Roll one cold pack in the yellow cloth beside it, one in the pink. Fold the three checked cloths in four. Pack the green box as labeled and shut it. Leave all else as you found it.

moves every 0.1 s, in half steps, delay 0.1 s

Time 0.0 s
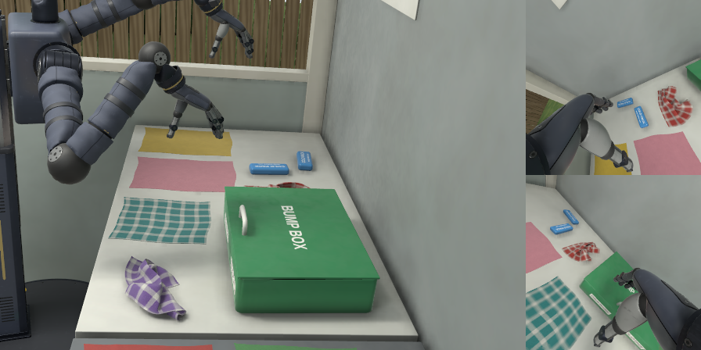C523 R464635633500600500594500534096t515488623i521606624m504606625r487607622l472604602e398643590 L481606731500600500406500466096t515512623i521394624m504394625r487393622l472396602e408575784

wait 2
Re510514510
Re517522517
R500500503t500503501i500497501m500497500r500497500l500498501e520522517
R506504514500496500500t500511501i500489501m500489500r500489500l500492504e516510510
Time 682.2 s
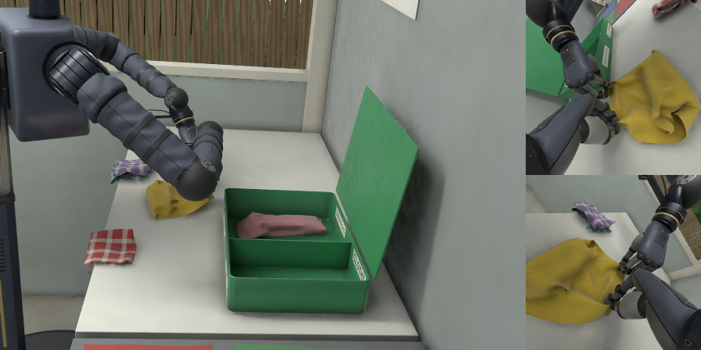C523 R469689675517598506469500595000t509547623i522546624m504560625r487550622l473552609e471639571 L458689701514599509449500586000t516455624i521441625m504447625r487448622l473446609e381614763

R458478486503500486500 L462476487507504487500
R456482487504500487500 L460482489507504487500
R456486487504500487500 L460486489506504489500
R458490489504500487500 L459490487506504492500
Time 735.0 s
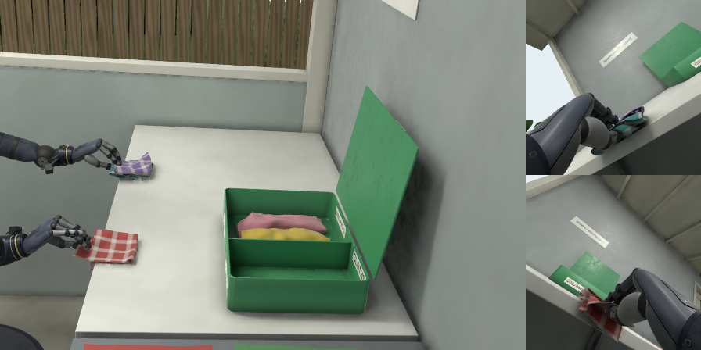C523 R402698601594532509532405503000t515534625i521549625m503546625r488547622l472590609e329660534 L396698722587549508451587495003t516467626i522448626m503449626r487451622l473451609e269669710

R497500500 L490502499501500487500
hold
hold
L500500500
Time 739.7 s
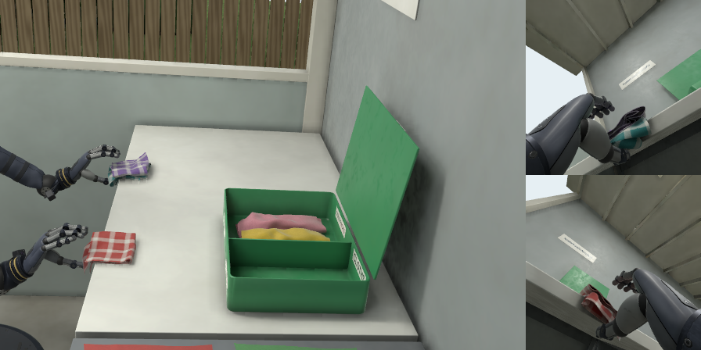C523 R400704601599507509507400500083t515498625i521596625m504596626r487597622l472597606e330667546 L394702722599514509486599498078t515499624i521407625m504407626r487407622l472405607e282673708

R500506500500500494500l500490503 L497512500501500493500t500490501i500505501m500502500l500505502
R504508501499500493500t500509500i500495500m500495500r500490499l500493501 L500518500501500493500t500497500i500502500m500501500r500504500l500503501
R507508501500500494500t500503500i500498500m500497500 L504516501501500493500t500492500i500505500m500503500r500503500l500504500
R510508501501500493500t500499500m500499500r500498500l500499500 L506512500500500494500t500500499i500499500m500501500l500502500
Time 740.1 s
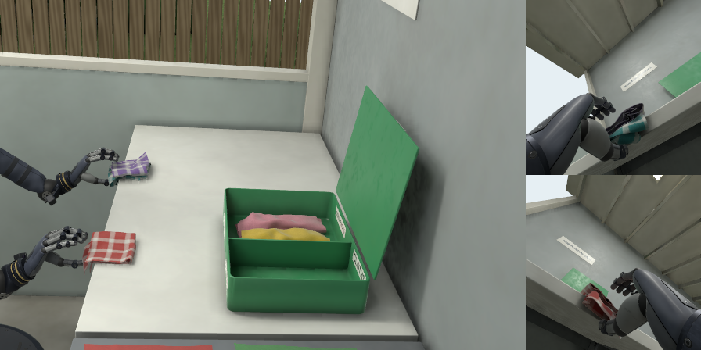C523 R401705601600503509503400501061t515509625i521584625m504585626r487585622l472586609e331668549 L394704722599509509491600499067t515492625i521412626m504409625r487413622l472411609e286674707

R511508500501500493500t500502500i500496500m500498500 L506504500499500493500t500504500i500499500m500501500r500497500l500496499
R511506500500500494500t500501500i500499500 L506502500500500492500
R510506501500500494500t500504500i500498500m500498500 L506502500501500493500
R511506500501500493500t500501500i500501500m500499500 L506502500501500493500
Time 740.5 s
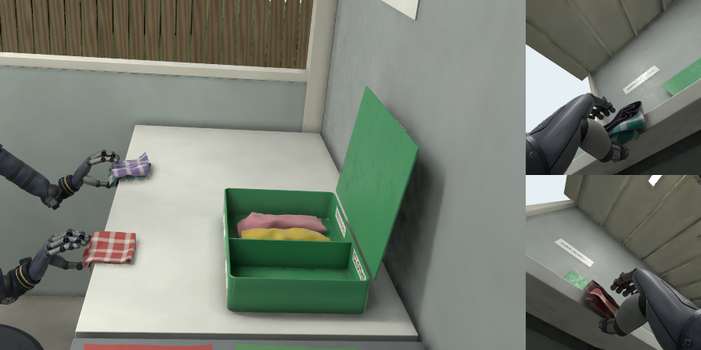C523 R403706601600498509498400500058t515510625i521582625m504583626r487584622l472586609e333670553 L395705722599504509496600499069t515495625i521411626m504411625r487411622l472408608e291675707

R511506500500500494500 L506500500501500493500
R513504501500500497500 L507500501
R513500501 L507500501
L504500501
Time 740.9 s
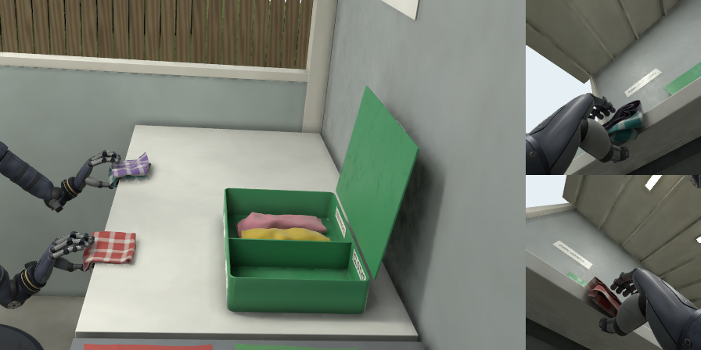C523 R406707601599495510495400500056t515511625i521582625m504583626r487584622l472586609e335671557 L397705722600500509500600500070t515496625i521411626m504411625r487411622l472408608e296675707

R503498500 L503500500
hold
hold
hold
R500496500 L501494501
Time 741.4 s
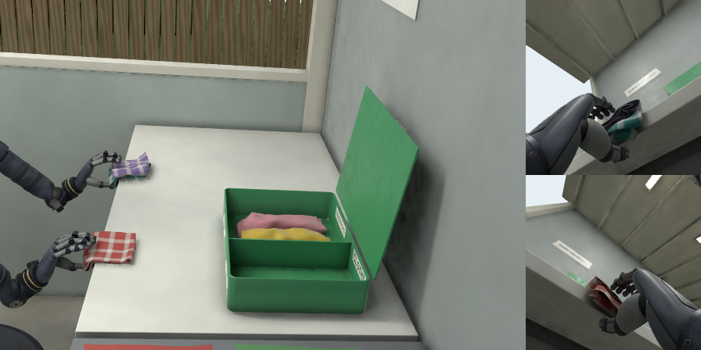C523 R407707601599495510495400499056t515511625i521582625m504583626r487584622l472586609e336671557 L397705722600500509500600500070t515496625i521411626m504411625r487411622l472408608e296675707

R500492500 L501490501
R499488499 L500486500
R499486499 L499486499
R500486500 L497486500
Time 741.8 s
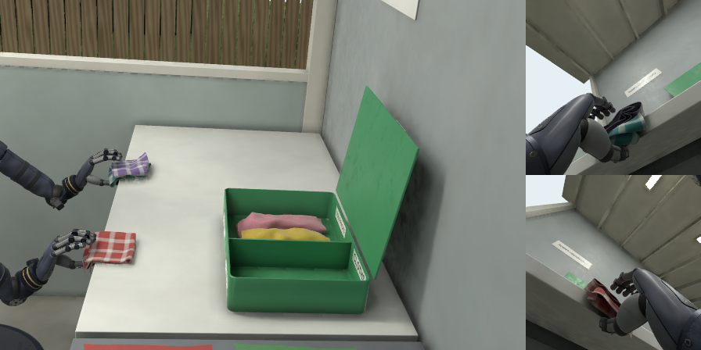C523 R406705601599495509495400500056t515511625i521582625m504583626r487584622l472586609e335670556 L398703722600500509500600500070t515496625i521411626m504411625r487411622l472408608e295675707

R499486501 L497486500
R499486501 L497486500
R499486499 L494486500
R499484499 L493484499499500501500
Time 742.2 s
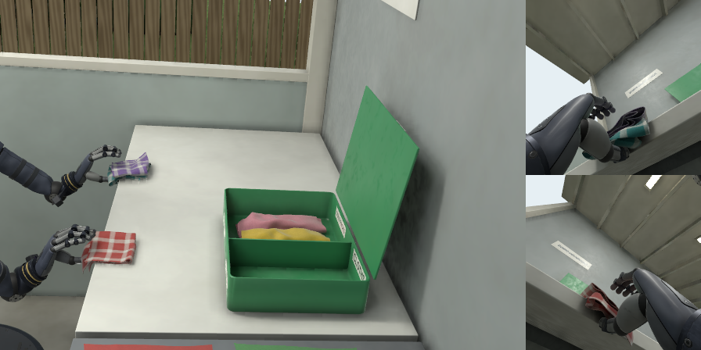C523 R406702601599495509495400500056t515511625i521582625m504583626r487584622l472586609e335669553 L397700722600500509500600500070t515496625i521411626m504411625r487411622l472408608e292675707

R497484500500500503500 L493484499500500503500
R497484500500500506500 L496486499499500504500
R496486499500500506500 L497486500499500504500
R497486500500500506500 L500484500500500506500
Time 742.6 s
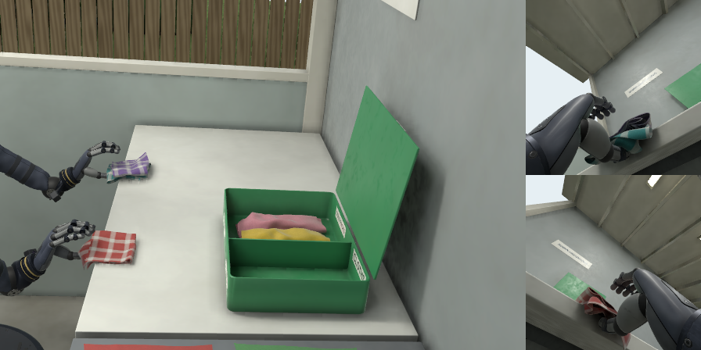C523 R406699601600498509498400500057t515511625i521582625m504583626r487584622l472586609e334668549 L396697722600503509497600499070t515496625i521411626m504411625r487411622l472408608e287674707

R500484500499500507500 L503484500500500508500
R503484500499500510500 L504484501499500510500
R503484500499500510500 L504484501499500510500
R503484500500500508500 L506486500500500508500
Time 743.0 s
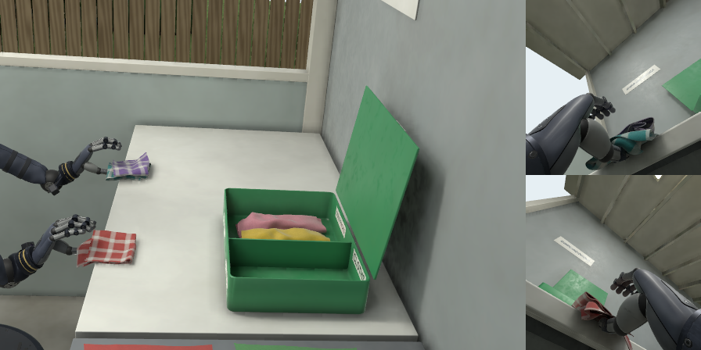C523 R406696601599504509504400500057t515511625i521582625m504583626r487584622l472586609e333665544 L396694722599509509491600499070t515496625i521411626m504411625r487411622l472408608e282673708

R504486501499500507500 L508488500500500508500
R504490501499500507500 L510488501499500510500
R506492500500500506500 L507490501499500510500
hold
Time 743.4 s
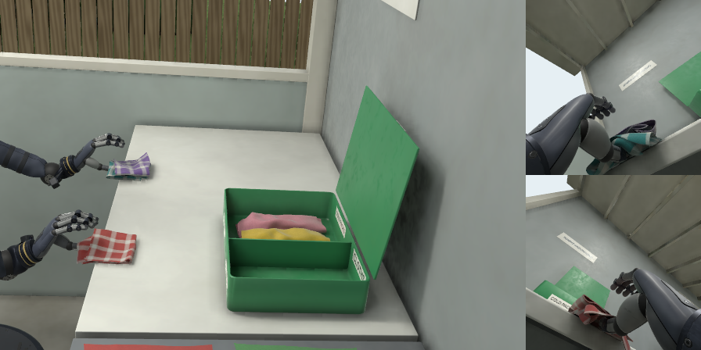C523 R407694601599510509510400501057t515511625i521582625m504583626r487584622l472586609e333663540 L398691722598516509484599498070t515496625i521411626m504411625r487411622l472408608e279672708

hold
hold
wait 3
R500500500499500504500t500503500i500496500m500495500r500496500l500496500 L503500500500500506500t500497500i500503500m500504500r500504500l500504501
R503500500499500507500t500504500i500495500r500495500l500495500 L506500500499500513500t500496500i500504500m500505500r500505500l500505501
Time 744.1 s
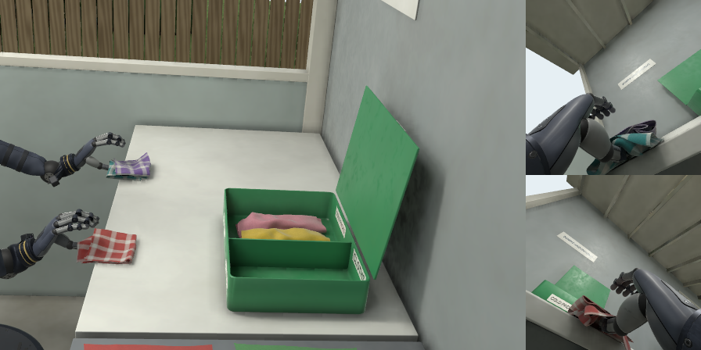C523 R407693601599510509510401501057t515511625i521582625m504583626r487584622l472586609e333663539 L398691722598518509483598498070t515496625i521411626m504411625r487411622l472408608e278672709

R503502500499500510500i500495500m500495500r500495500l500495500 L504500501497500517500i500504500m500505500r500505500l500506501
R503502500499500513500t500504500i500495500m500494500r500495500l500495500 L504502501499500521500t500496500i500504500m500505500r500505500l500505500
R503504500499500513500t500504500i500495500m500494500r500495500l500495500 L507504501499500521500t500496500i500504500m500505500r500505500l500504500
R503504500499500513500t500504500i500495500m500494500r500495500l500495500 L508504500499500521500i500504500m500505500r500505500l500504500
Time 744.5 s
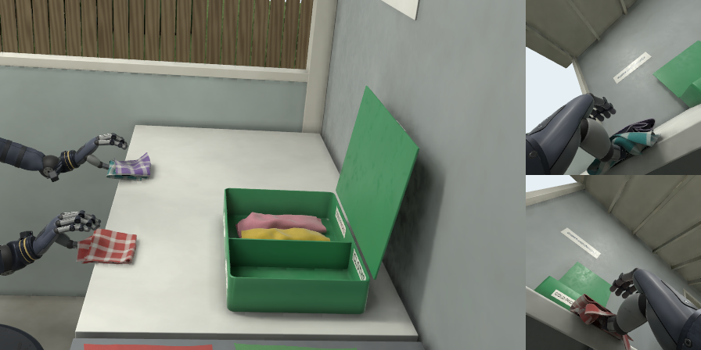C523 R408694601598517509517402502047t515515625i521577625m504576626r487578622l472579609e332662537 L399692722595529509471596497061t515492625i521416626m504416625r487416622l473415610e275671709

R501504501499500513500t500505500i500495500m500494500r500494500l500495500 L506504500497500523500t500496500i500505500m500505500r500505500l500504500
R501502501499500513500t500505500i500495500m500494500r500494500l500495500 L504504501499500524500t500496500i500505500m500505500r500505500l500504500
R500502500500500511500t500505500i500495500m500494500r500494500l500495500 L504502501497500523500t500496500i500505500m500505500r500505500l500504500
R501504499500500511500t500506500i500495500m500494500r500494500l500495500 L506502500497500523500t500496500i500505500m500505500r500505500l500504500
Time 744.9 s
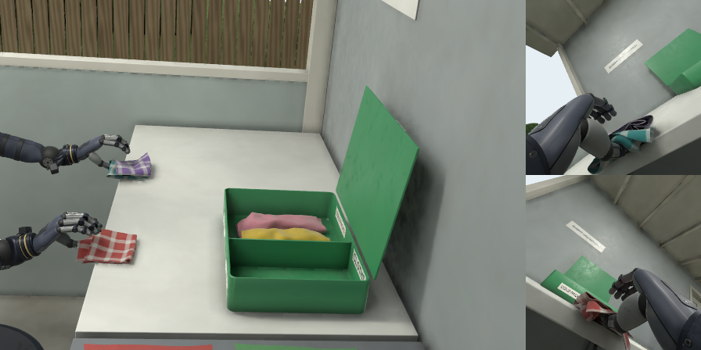C523 R408695602596527509527404503035t515520625i521571625m504569626r487571622l472573609e332660535 L401694723589545508455589496051t515488625i521421626m504423625r487422622l473420609e273670711

R503504500499500513500t499506499i500495500m500494499r500494500l500495500 L504504499499500521500t500496500i500505500m500505500r500505500l500504500
R503504500499500513500t499506499i500495500m500494499r500494500l500495500 L503506500500500523500t500495500i500506500m500505500r500505500l500504500
R500502500499500513500t500506500i500495500m500494500r500494500l500495500 L503504500499500524500t500495500i500506500m500505500r500505500l500504500
R500502500499500513500t500504500i500495500r500494500l501495500 L503502500497500523500t500495500i500506500m500505500r500505500l500504500
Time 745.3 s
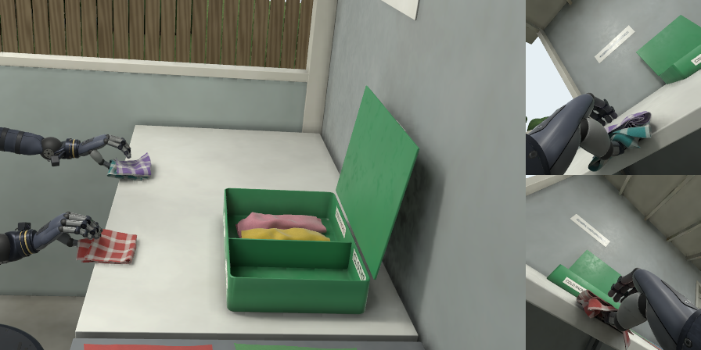C523 R408696601593535509535406503021t515527624i521564625m504561625r487564622l472567609e331659533 L401695722580559507441581495040t515483625i521428626m504429625r487429622l473425609e271669712

R500504500t500504500i500495500m500495500r500494500l501494500 L501502501499500518500t500495500i500506500m500505500r500505500l500504500
R500504500t500505500i500495500m500495500r500494500l500495500 L501504501500500514500t500494500i500506500m500505500r500505500l500504500
R499506499t500505500i500495500m500495500r500494500l500495500 L500504500500500508500t500494500i500506500m500505500r500505500l500505500
R497504500t500505500i500495500m500495500r500494500l500495500 Lt500494500i500506500m500505500r500505500l500505500
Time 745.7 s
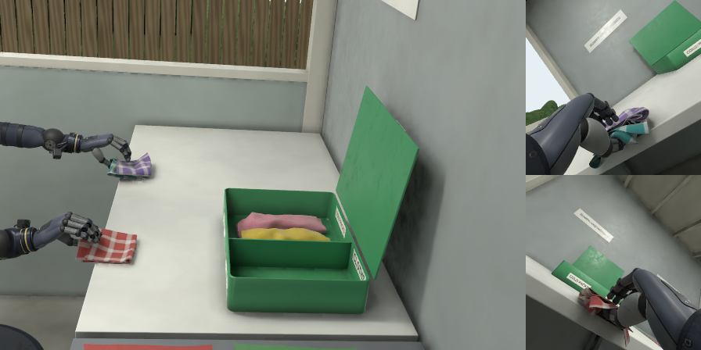C523 R408697601591541508540409504010t515532624i521558626m504555625r487557622l473560609e331658532 L401696723571570507430572494028t515478625i521435626m504435625r487435622l473430609e272669713

R497504500t500505500i500494500m500494500r500494499l500495500 L497502500t500494500i500506500m500505500r500505500l499505500
R497504500t500505500i500494500m500494500r500494499l500495500 L497502500t500494500i500506500m500505500r500505500l499505500
Rt500506500i500493499l500495500 L497504500t500494500i500506500m500505500r500505500l500505500
R500502500t500505499m500497498l500495500 Lt499494500i500507500m500505500r500505500l500506500
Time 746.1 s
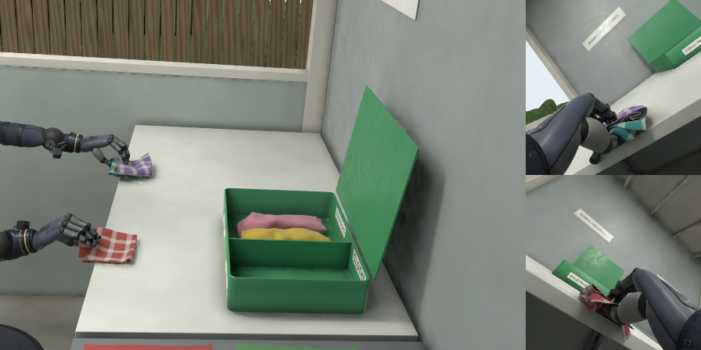C523 R408698601591540508540409504003t515535625i521554626m504550627r487549621l472554609e331658532 L401697723570571507429571494014t516471625i521442626m504441625r487441622l472436609e272669714

Rt501512496i500493497m500495497 L497504500t499494500i500507500m500505500r500505500l500506500
Rt502520493i499490496m501493496 Lt500493499i500508498m500505500r500505500l500506500
Rt502524491i499488495m501492496 L497502500t500491499m500506500r500506500l500506500
Rt502523492 Lt500495499i500503499m500506499r500506500l500506500
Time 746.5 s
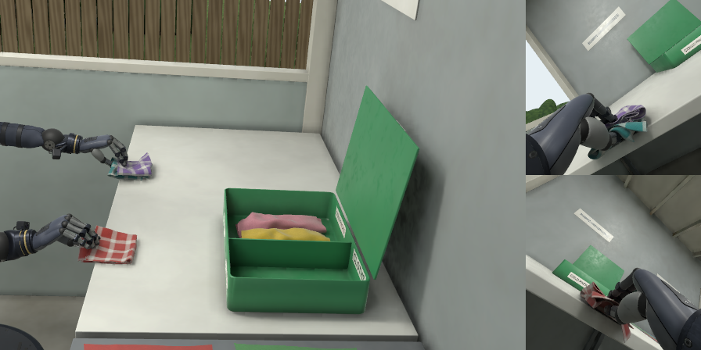C523 R408698601591540508540409504001t515535625i522551626m503550627r487547621l472549609e331658533 L401697722570571507429571494006t515468626i521447626m504446626r487447622l472443610e271669713

Lt500494499i500504499m500502499l500506500
Rm501491496 Lt501488497i499507498m500504498
Lt501481494i499511496m500505497
Lt502475492i499514495m500507497
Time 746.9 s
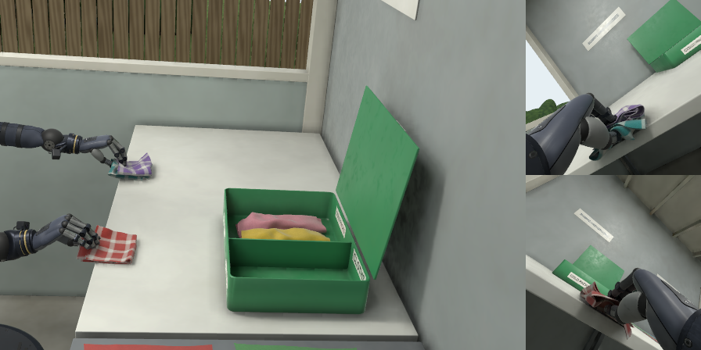C523 R408698601591540508540409504000t515535625i523551626m504551627r487547621l472549609e331658533 L400698723570571507429571494005t515468626i521447626m504448626r487452622l472450610e271669713

Li499514495
Lt502476492
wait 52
R503496500500500503500 L503496500
R504490501500500506500 L506492500499500501500
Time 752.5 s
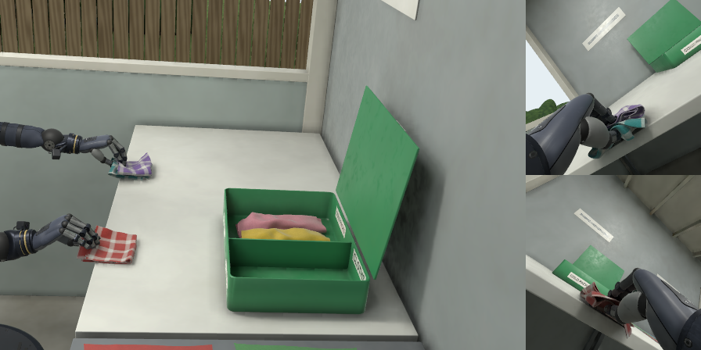C523 R408698601591540508540409504000t515536625i523551626m504551627r487547621l472549609e331658533 L400697722570571507430571494003t516467626i522448626m503449626r487451622l472451610e271669713

R508484500499500510500 L510486501499500504500
R511480500499500513500 L513482501
R516476501499500516500 L516478501500500503500t501475491
R517472503499500516500 L518474501500500506500
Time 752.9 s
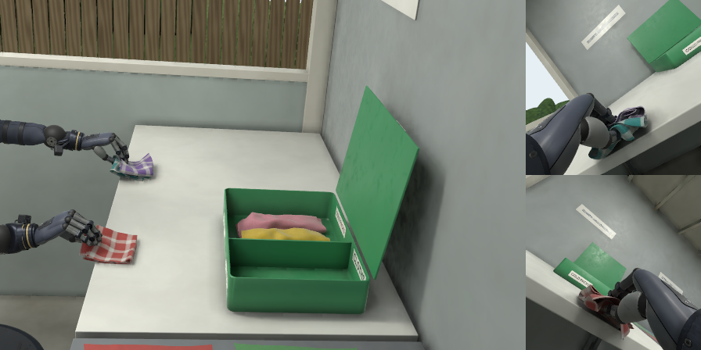C523 R409696601588547508546411504000t515535625i523551626m504551627r487547621l472549609e331656530 L402695723569572506428569494003t516467626i522448626m503449626r487451622l472451610e273669714

R518470501499500516500 L518470501500500506500
R518468501500500514500 L518470501500500506500
R520466503500500514500 L518468501500500506500
R521466504499500513500 L520468500499500507500
